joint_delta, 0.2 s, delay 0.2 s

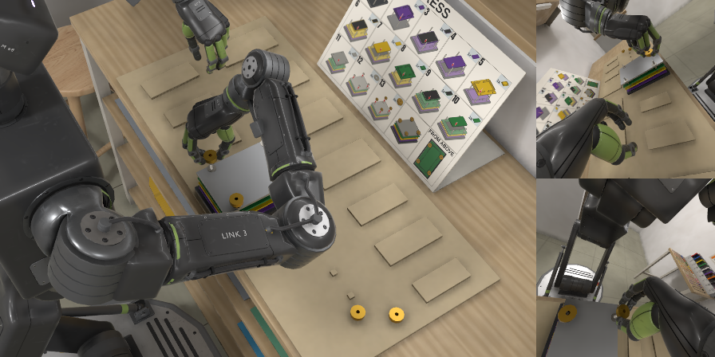R joints 63 10 -72 89 100 -95 -77, 332 46 126, 0 0 -100, -90 43 0, 17, tips 15 32 124, 23 65 125, 5 63 125, -10 43 56, -22 42 51. L joints 50 65 -54 101 102 -66 -51, 438 269 128, 0 -1 -100, -25 97 -1, 30, tips 15 -25 125, 24 -69 126, 6 -70 126, -10 -40 66, -21 -39 60. Torso joints 450. Base. Camera 3 -709 1191, 30 50 -81, 85 -52 0

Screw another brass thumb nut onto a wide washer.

R493490494488491505486485t502525490i498485495m500488495r500500500l500500500 L500500500500500500500499t500499499i500500500m500500500l500500500 B500500500
